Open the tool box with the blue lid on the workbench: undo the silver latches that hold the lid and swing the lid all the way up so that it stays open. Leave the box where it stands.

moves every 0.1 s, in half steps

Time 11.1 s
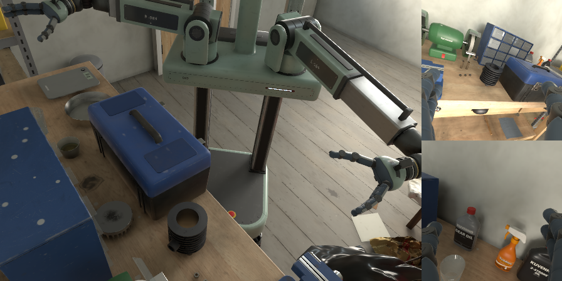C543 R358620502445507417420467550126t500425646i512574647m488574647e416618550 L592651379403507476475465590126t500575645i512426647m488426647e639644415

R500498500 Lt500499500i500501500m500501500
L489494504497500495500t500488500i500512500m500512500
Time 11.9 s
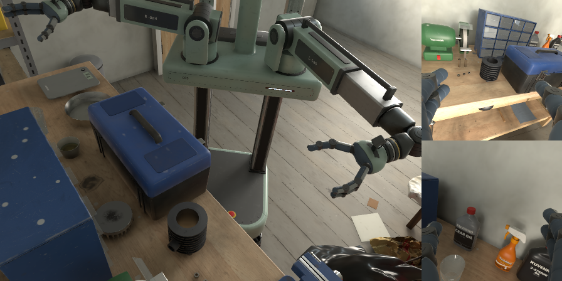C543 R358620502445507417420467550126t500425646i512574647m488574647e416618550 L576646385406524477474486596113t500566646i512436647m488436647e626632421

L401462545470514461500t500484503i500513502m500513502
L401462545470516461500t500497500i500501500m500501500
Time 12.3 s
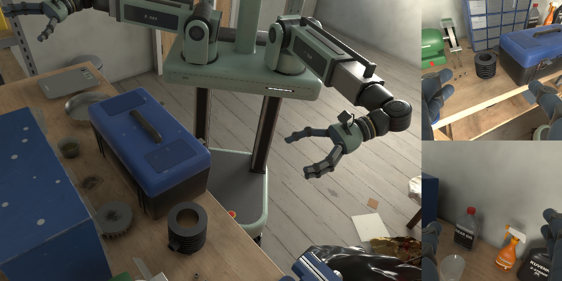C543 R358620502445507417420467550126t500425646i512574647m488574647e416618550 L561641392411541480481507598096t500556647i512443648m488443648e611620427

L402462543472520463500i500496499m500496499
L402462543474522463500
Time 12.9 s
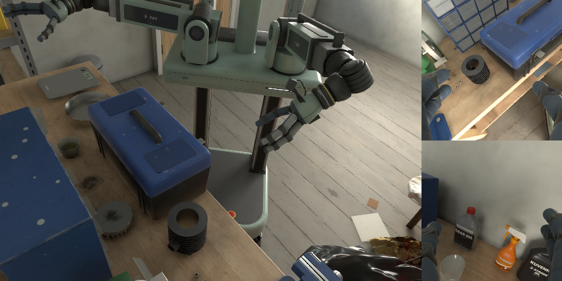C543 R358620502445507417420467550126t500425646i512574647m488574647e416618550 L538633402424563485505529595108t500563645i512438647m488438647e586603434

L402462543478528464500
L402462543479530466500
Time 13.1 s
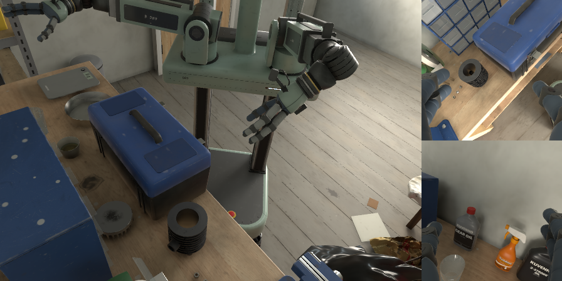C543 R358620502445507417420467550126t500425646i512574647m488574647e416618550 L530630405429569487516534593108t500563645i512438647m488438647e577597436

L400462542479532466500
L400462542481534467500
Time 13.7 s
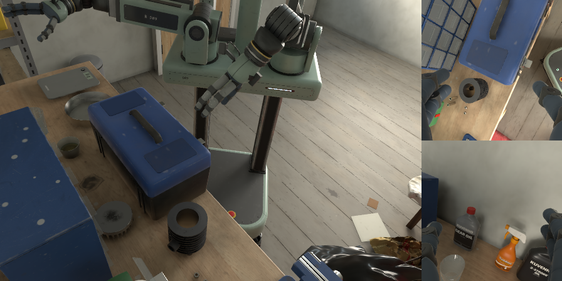C543 R358620502445507417420467550126t500425646i512574647m488574647e416618550 L507622415448585493550537579108t500563645i512438647m488438647e550582439

L402464543489538468500
L410466540491534470500
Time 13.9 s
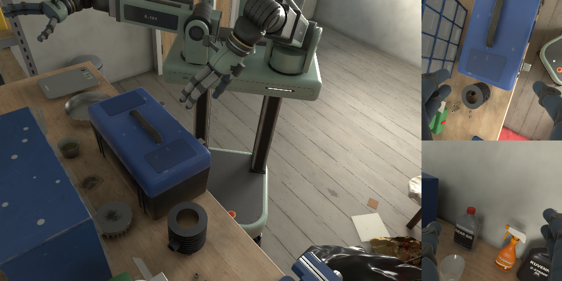C543 R358620502445507417420467550126t500425646i512574647m488574647e416618550 L499620418455589496560534572108t500563645i512438647m488438647e539578440

L423470534492530474500
R502498498 L445478523495522483500
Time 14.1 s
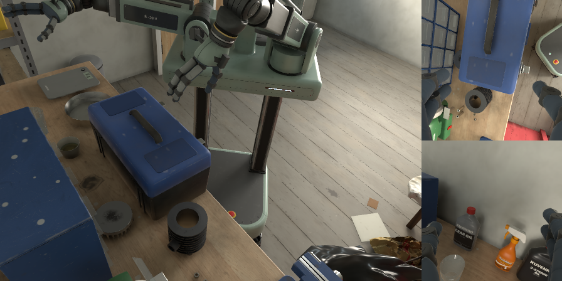C543 R358620502445507417420467550126t500425646i512574647m488574647e416618550 L493618420462592497568531566108t500563645i512438647m488438647e530574441

L467488513
hold
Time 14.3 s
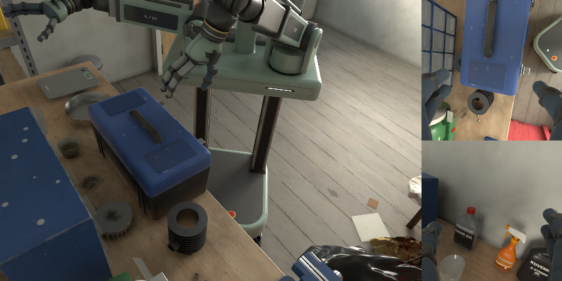C543 R358620502445507417420467550126t500425646i512574647m488574647e416618550 L491617422464593498571529564108t500563645i512438647m488438647e526572441

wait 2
L502498498
L502498498500500500500
hold
R502506498e500508500 L502506498e500506500
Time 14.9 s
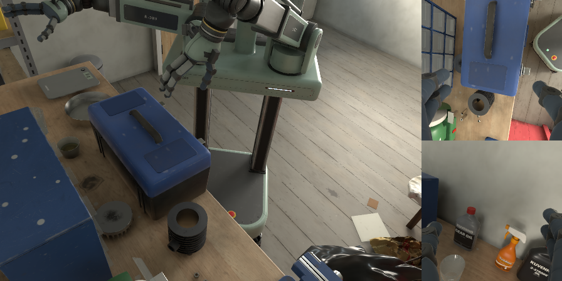C543 R358620502445507417420467550126t500425646i512574647m488574647e416618550 L491617422464593498572529563108t500563645i512438647m488438647e525572441

R502518498e500520500 L502518498e500520500
R500534498e500538500 L502536498e500536500
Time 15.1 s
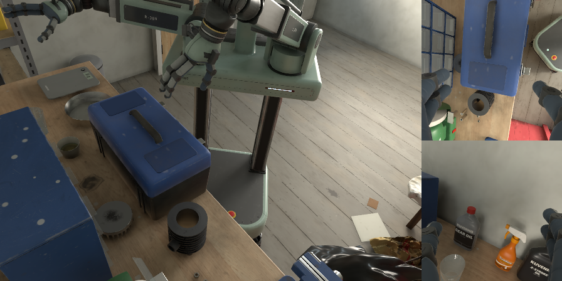C543 R358621502445507417420467550126t500425646i512574647m488574647e416619550 L491618422464593498572529563108t500563645i512438647m488438647e525572441

R500550498e500552500 L502552498e500552500
R500562498e500560500 L502562498e500562500
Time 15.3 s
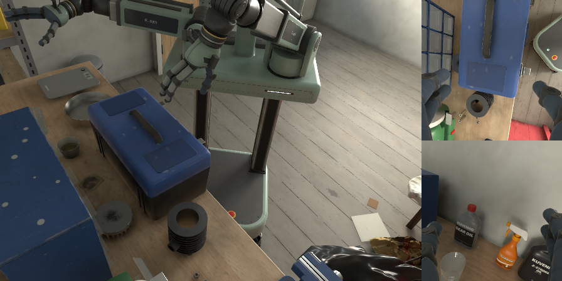C543 R358624502445507417420467550126t500425646i512574647m488574647e416623550 L491621422464593498572529563108t500563645i512438647m488438647e525576441

R502556498e500556500 L502556498e500556500
R502550498e500552500 L502552498e500552500
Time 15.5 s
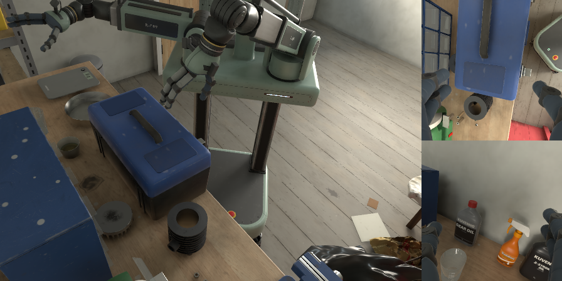C543 R358630502445507417420467550126t500425646i512574647m488574647e416627550 L491626422464593498572529563108t500563645i512438647m488438647e525581441

R502544498e500548500 L502546500e498548500
R502542500e500546500 L502544500e498546500
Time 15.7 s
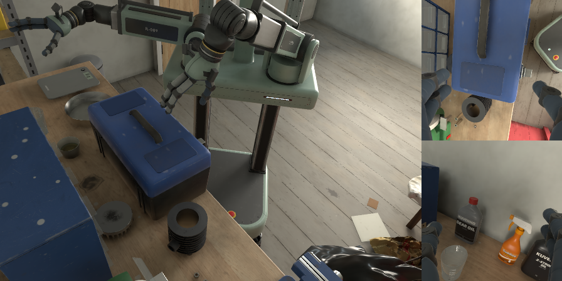C543 R358633502445507417420467550126t500425646i512574647m488574647e416631550 L491630422464593498572529563108t500563645i512438647m488438647e525585441

R502542500e500544500 L500544500e500546500
R502548500e500550500 L500548498e498550498
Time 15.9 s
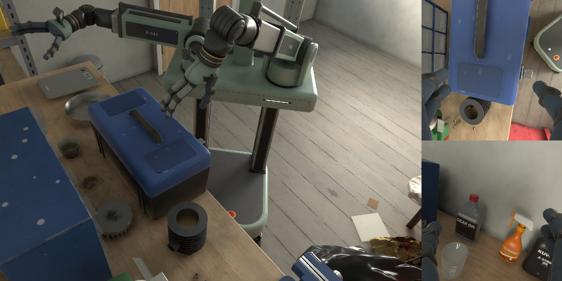C543 R358637502445507417420467550126t500425646i512574647m488574647e416634550 L491633422464593498572529563108t500563645i512438647m488438647e525588441

R502548498e500552500 L500550498e498552498
R500550498e500554500 L502550498e500552500
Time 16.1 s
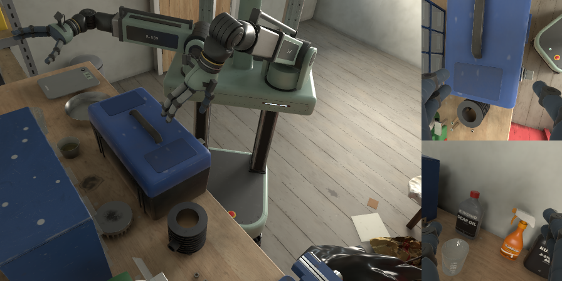C543 R358641502445507417420467550126t500425646i512574647m488574647e416638550 L491637422464593498572529563108t500563645i512438647m488438647e525592441

R500554498e500556500 L502554498e500556500
R500558498e500560500 L502558498e500560500
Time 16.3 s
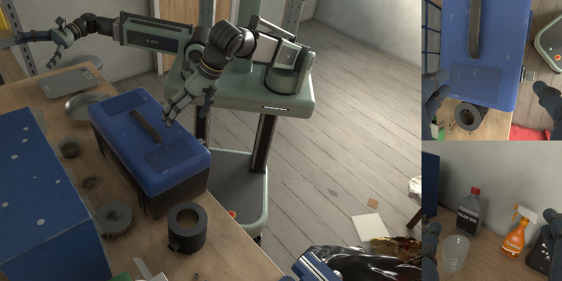C543 R358645502445507417420467550126t500425646i512574647m488574647e416643550 L491642422464593498572529563108t500563645i512438647m488438647e525596441

R502560498e500562500 L502562498e500564500
R502560498e500562500 L502560498e500562500
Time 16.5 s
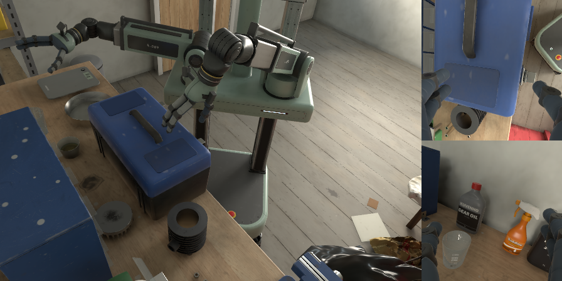C543 R358650502445507417420467550126t500425646i512574647m488574647e416647550 L491646422464593498572529563108t500563645i512438647m488438647e525601441

R502552498e502556500 L502554500e500556500
R502540500e500544500 L502540500e500544500
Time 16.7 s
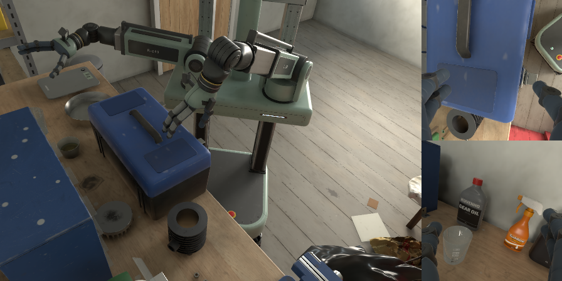C543 R358654502445507417420467550126t500425646i512574647m488574647e416652550 L491651422464593498572529563108t500563645i512438647m488438647e525606441

hold
L500510498
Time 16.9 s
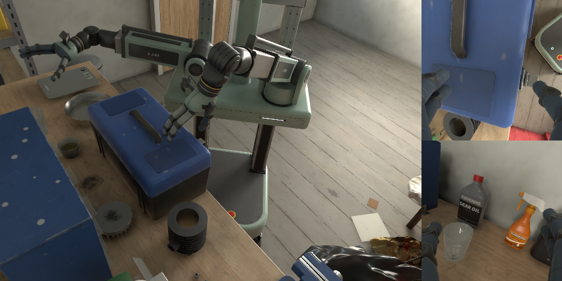C543 R358657502445507417420467550126t500425646i512574647m488574647e416655550 L491654422464593498572529563108t500563645i512438647m488438647e525608441

hold
hold
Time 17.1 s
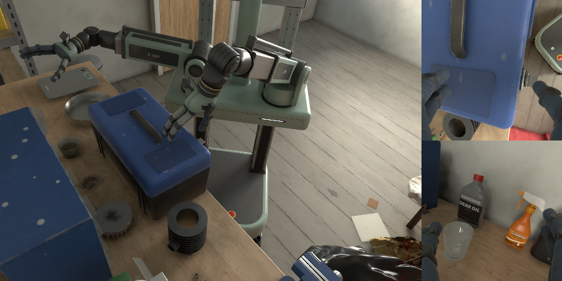C543 R358657502445507417420467550126t500425646i512574647m488574647e416655550 L491654422464593498572529563108t500563645i512438647m488438647e525609441

hold
hold
L502530498500502502500t500499500i500501500m500501500
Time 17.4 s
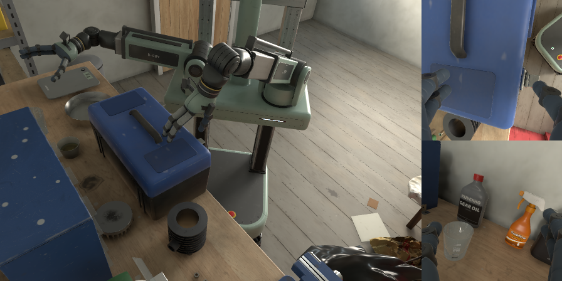C543 R358657502445507417420467550126t500425646i512574647m488574647e416655550 L491654422464593498572529563108t500563645i512438647m488438647e525609441

L502556498
L503566496497502504500
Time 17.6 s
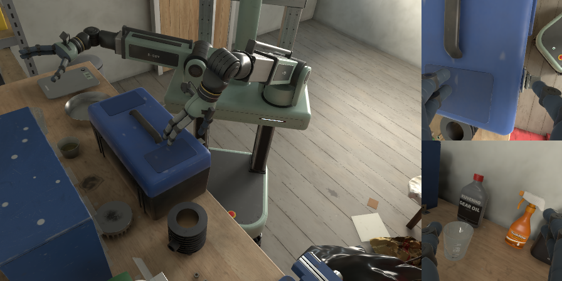C543 R358657502445507417420467550126t500425646i512574647m488574647e416655550 L491659421463593498572530563106t500562645i512439647m488439647e525612441

L502558498t500501500i500499500m500499500
L502542498497500504500
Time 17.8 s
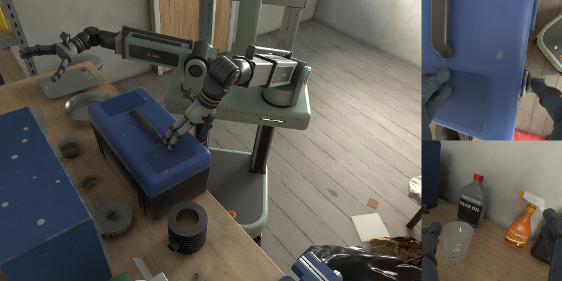C543 R358657502445507417420467550126t500425646i512574647m488574647e416655550 L491663421463593497572531562107t500562645i512438647m488438647e526616442

L504530501497500504500t500503500i500497500m500497500
Lt500505500
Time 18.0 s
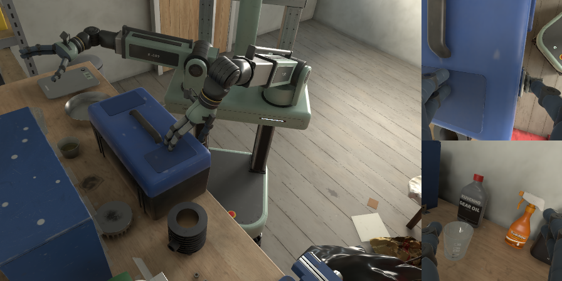C543 R358657503445507417420467550126t500425646i512574647m488574647e416655550 L491663422463593498572530562110t500562645i512437647m488435646e526617442

L502526500497500504500t500509500i500496500m500496500
L504518501500500500500m500501502
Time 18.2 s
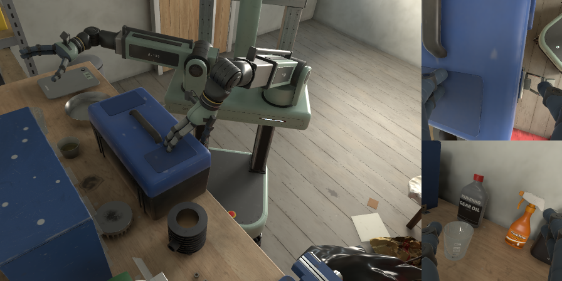C543 R358657503445507417420467550126t500425646i512574647m488574647e416655550 L492665422462592496572532562122t500570644i512435646m488429645e527618443

L504514501t500502501i500495500m500501502
L504512501t500501501i500495500m500502503
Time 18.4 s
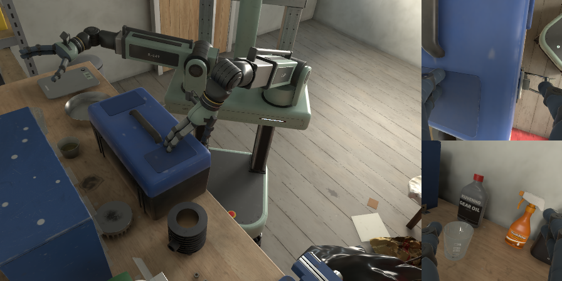C543 R358657503445507417420467550126t500425646i512574647m488574647e416655550 L492665422461592496572533561125t500571645i512432646m488427644e527619443

L506510503502500498500t500503500i500494500m500502503
L508510503500502502500t500503500i500494500m500502503
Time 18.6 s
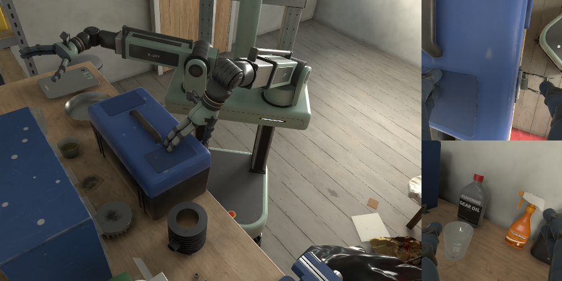C543 R358657503445507417420467550126t500425646i512574647m488574647e416655550 L492665423461592495571534561126t500573645i512427646m488424645e528619444

L508510503497502506500t500503500i500495500m500503503
L513512506492502513500i500499500m500504503
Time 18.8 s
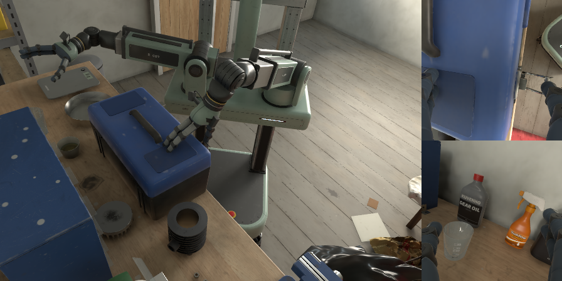C543 R358657503445507417420467550126t500425646i512574647m488574647e416655550 L493666423459591494571536560126t500575645i512424646m488422645e530620445

L516514511487500520500m500506504
L522516514481500527500m500508504
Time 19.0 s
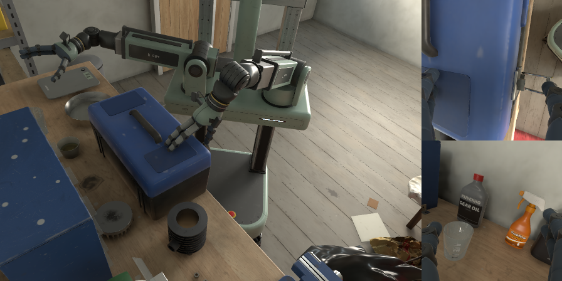C543 R358657502445507417420467550126t500425646i512574647m488574647e416655550 L494667424454588490569543558126t500575645i512425646m488421645e533622448

L524516516479500531500i500501500m500509504
L522516516479500529500m500509503
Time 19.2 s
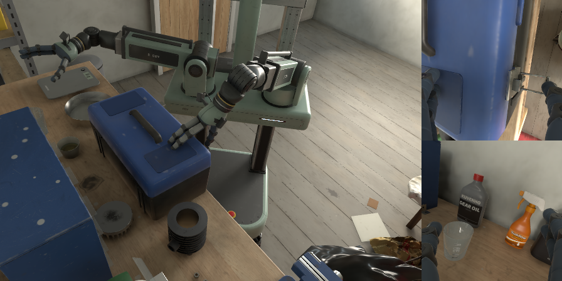C543 R358657502445507417420467550126t500425646i512574647m488574647e416655550 L495668425447583485565552556126t500575645i512426646m488425647e538626452

L520516513482500525500m500508503
L520508513
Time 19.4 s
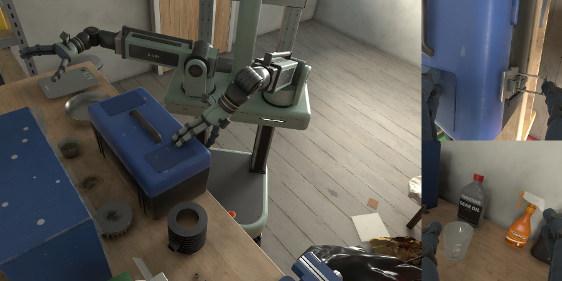C543 R358657502445507417420467550126t500425646i512574647m488574647e416655550 L497669426441579481561559553126t500575645i512426646m488427648e543630457

L520498515t500495500i500507500m500503501
L506480525496500497500t500487502i500506502m500505501
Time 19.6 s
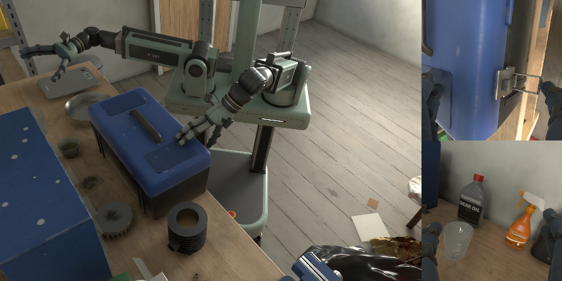C543 R358657502445507417420467550126t500425646i512574647m488574647e416655550 L498669427440577480560561552126t500572645i512430647m488428648e545632459

L490462539498498488500t500494503m500504501
L466446557498498477500t500496502i500503501m500505500
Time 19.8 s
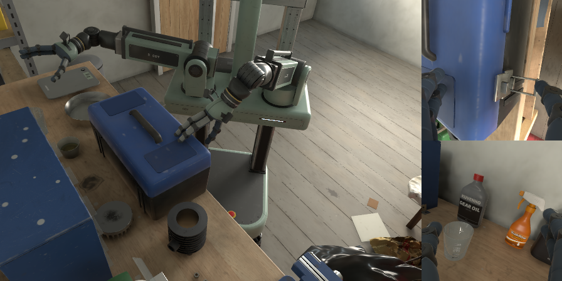C543 R358657502445507417420467550126t500425646i512574647m488574647e416655550 L497666430443579479562559552119t500567647i512432648m488431649e545630462

L446438572497498471500t500498501i500504501m500504500
L428436581497498471500t500501498i500501499m500499498
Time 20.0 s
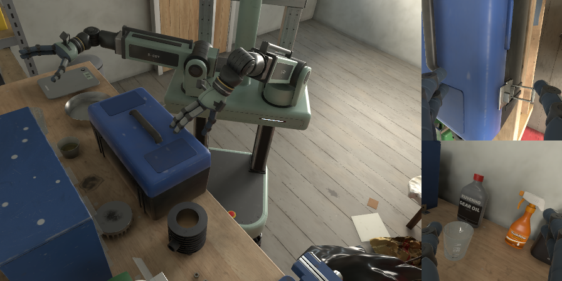C543 R358657502445507417420467550126t500425646i512574647m488574647e416655550 L493662436449583478567554552114t500565648i512434648m488434649e539624466

L417440586497496471500t500501498i500501499m500499498
L409446586496496473500t500500498i500501498m500500498
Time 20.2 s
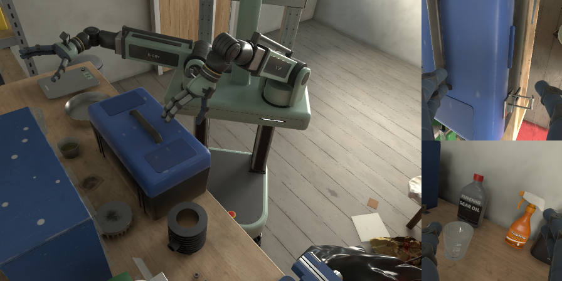C543 R358657502445507417420467550126t500425646i512574647m488574647e416655550 L486657442456587477570549552116t500567646i512435647m488433647e530618470

L405452586496496475500t500497499i500502499m500502499
L401458587496496475500i500503499m500504499
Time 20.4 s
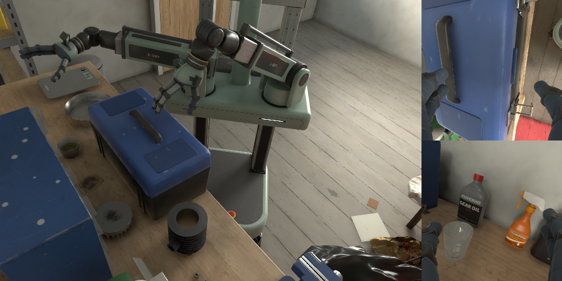C543 R358657502445507417420467550126t500425646i512574647m488574647e416655550 L479654449463589475573545552112t500565646i512436647m488435647e521614475

L397466586496496475500t500490502i500507502m500508502
L395480586494494473500t500475502i500519503m500519503
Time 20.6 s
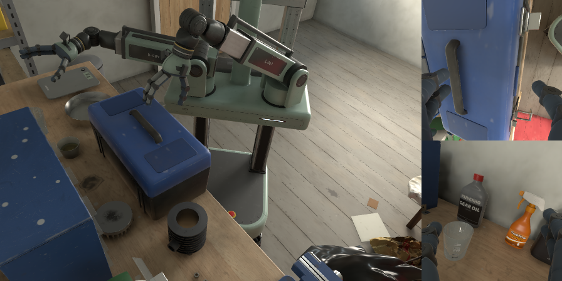C543 R358657502445507417420467550126t500425646i512574647m488574647e416655550 L471651455469592474575540553103t500560647i512440647m488439647e510609481

L397494582495494471500t500497501i500504501m500504501
L411508573494492473500t500491500i500509500m500509500
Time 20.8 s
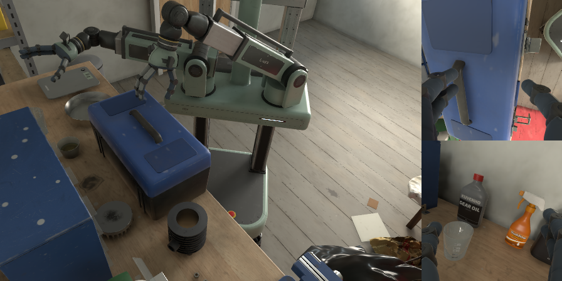C543 R358657502445507417420467550126t500425646i512574647m488574647e416655550 L463651461477593472577535554088t500551648i512447649m488446649e499607486

L430518557494494477500t500515498i500490498m500490498
L456518535497496483500
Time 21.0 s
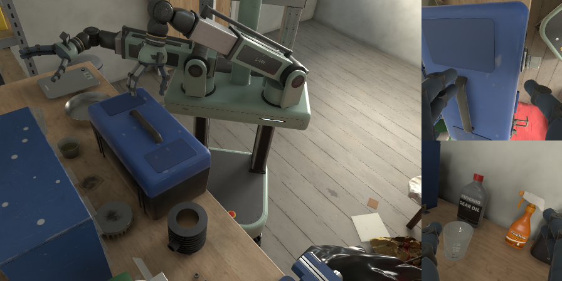C543 R358657502445507417420467550126t500425646i512574647m488574647e416655550 L457652466484594470578530555095t500556647i512445648m488444648e489607491

L479512519
hold
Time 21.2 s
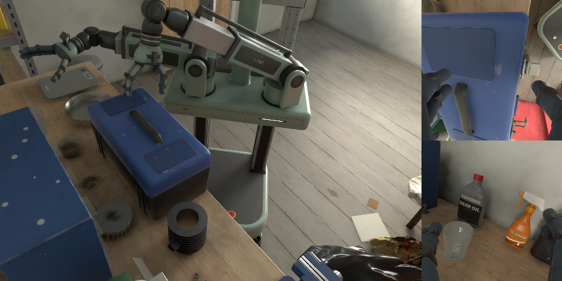C543 R358657502445507417420467550126t500425646i512574647m488574647e416655550 L455653467487594470579528555107t500563646i512439647m488438647e485608492

L500502502500500500500t500501499i500498499m500499499
hold
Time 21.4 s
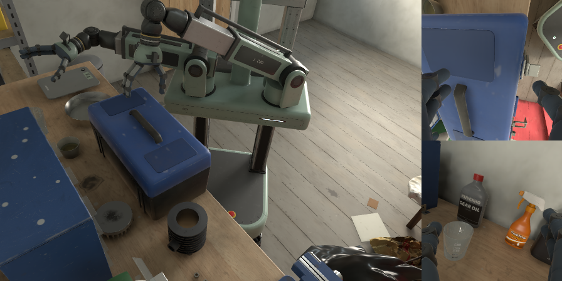C543 R358657502445507417420467550126t500425646i512574647m488574647e416655550 L455654468487594470579528555108t500563646i512438647m488438647e484608493

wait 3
L503496496
L503496494
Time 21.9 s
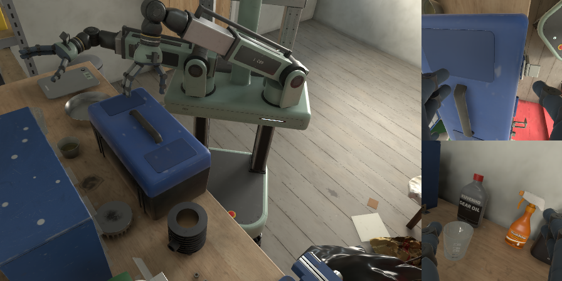C543 R358657502445507417420467550126t500425646i512574647m488574647e416655550 L455654468487594470579529555108t500563645i512438646m488438646e484608493

hold
hold
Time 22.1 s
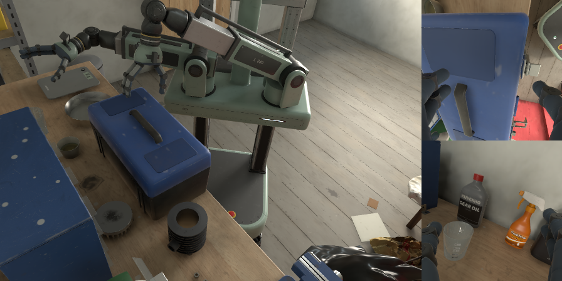C543 R358657502445507417420467550126t500425646i512574647m488574647e416655550 L455654467487594470579529555108t500563645i512438646m488438646e484608493

hold
hold
L500530498t500499500i500501500m500501500
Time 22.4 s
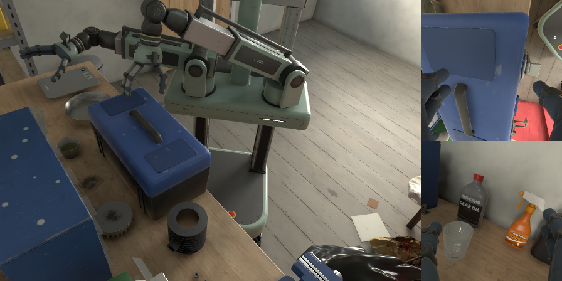C543 R358657502445507417420467550126t500425646i512574647m488574647e416655550 L455653467487594470579529555108t500563645i512438646m488438646e484608493

L498558500498500502500
L498570500497500504500
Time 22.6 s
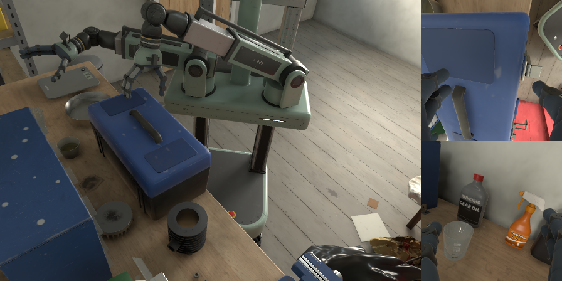C543 R358657502445507417420467550126t500425646i512574647m488574647e416655550 L455657467486594470578529555107t500562645i512438646m488439646e484611493

L500560500t500501500i500499500m500499500
L502542498497498504500
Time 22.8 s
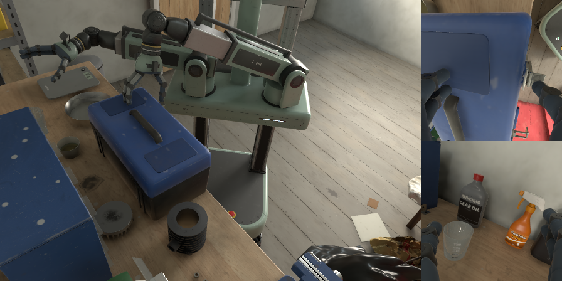C543 R358657502445507417420467550126t500425646i512574647m488574647e416655550 L455662467486594469578530555107t500562645i512439646m488439646e485616493

L504528499497498504500t500503500i500497500m500497500
L502526498t500505500
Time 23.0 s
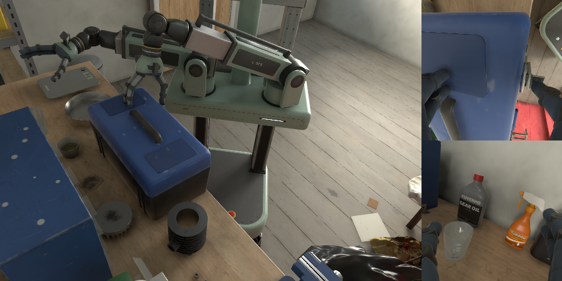C543 R358657503445507417420467550126t500425646i512574647m488574647e416655550 L455663467486594469578530555106t500561645i512437646m488437646e485616493

L502524500499500504500t500509500i500496500m500496500
L506516501500500502500
